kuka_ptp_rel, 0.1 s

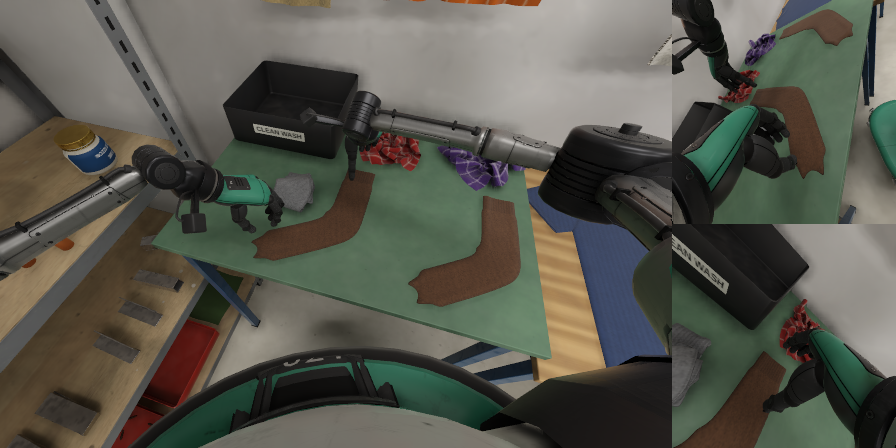R joints 67 32 -82 83 34 -72 78, 587 -138 953, 0 -1 -100, 95 -32 0, 90, tips 15 -6 125, 21 99 125, 4 99 125, -12 100 122, -28 100 105. L joints 45 51 -60 109 76 -57 -26, 419 94 959, 0 1 -100, -32 95 0, 30, tips 15 -25 125, 21 -70 125, 4 -70 125, -13 -69 121, -27 -72 109. Torso joints 378. Base. Head -9 54. Camera 80 -11 1425, 56 -9 -82, -15 -99 0

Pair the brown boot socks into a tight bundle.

R: GRIP(88.5)
R: SET_thumb({thumb_x 0.0, thumb_y 1.2, thumb_z 0.5})
R: SET_index({index_x 0.0, index_y -2.0, index_z 0.3})
R: SET_middle({middle_x 0.0, middle_y -1.2, middle_z 0.0})
R: SET_ring({ring_x 0.0, ring_y -1.2, ring_z 0.0})
R: SET_little({little_x -0.1, little_y -1.3, little_z -0.1})
L: GRIP(28.5)
L: SET_thumb({thumb_x -0.1, thumb_y -2.3, thumb_z -1.1})
L: SET_little({little_x -0.1, little_y 1.0, little_z 0.0})
